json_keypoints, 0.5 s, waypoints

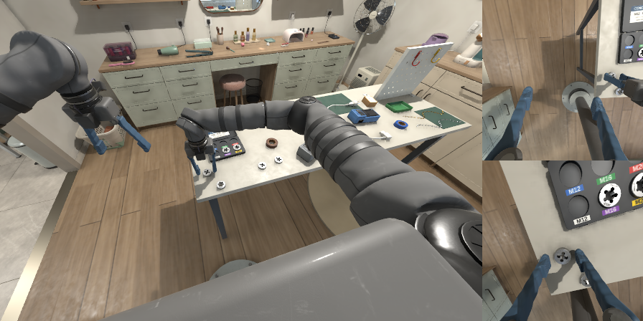R 528 8 34, 0 0 -100, -8 -100 0, 54. L 536 234 228, 0 0 -100, -21 -98 0, 124. Camera 93 -22 601, 60 -18 -78, -28 -96 0
{"right": {"points": [527.5, 8.2, 153.7, 530.8, 44.6, 33.6, 524.8, -29.0, 33.8]}, "left": {"points": [536.0, 234.5, 347.7, 521.0, 164.1, 227.7, 551.1, 304.9, 227.7]}}

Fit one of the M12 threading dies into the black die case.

{"right": {"points": [527.4, 8.4, 138.6, 530.8, 44.7, 18.5, 524.8, -28.9, 18.8]}, "left": {"points": [536.0, 234.5, 347.7, 521.0, 164.0, 227.7, 551.1, 304.8, 227.7]}}
